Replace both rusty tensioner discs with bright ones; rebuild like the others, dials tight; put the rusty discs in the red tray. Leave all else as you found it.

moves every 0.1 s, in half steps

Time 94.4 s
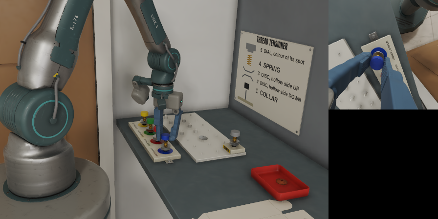C520 R504621508500600500406500533028e465481465

hold
hold
R501498502500526500500
R502498506500556500500
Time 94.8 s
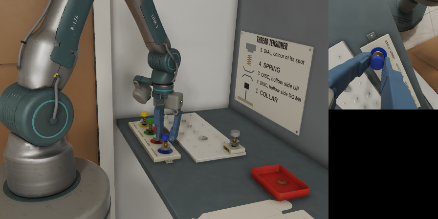C520 R504621509499600500411499545028e465481465

R505498507500582500500
R507498508502600499500
R510498505502608499500
R510498503501610498500
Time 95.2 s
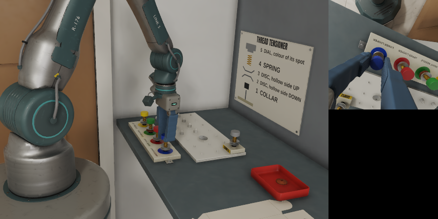C520 R506621511500600501464499593028e466481466

R511498501501610498500
R511498499501610498500
R510498494500608498500
R509498493500608498500
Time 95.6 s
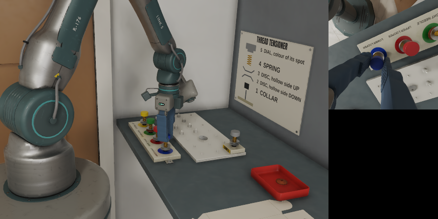C520 R509621510500600501544499590028e467482466

R507498491499610498500
R505498490499610498500
R504498487499610499500
R502498487498610499500
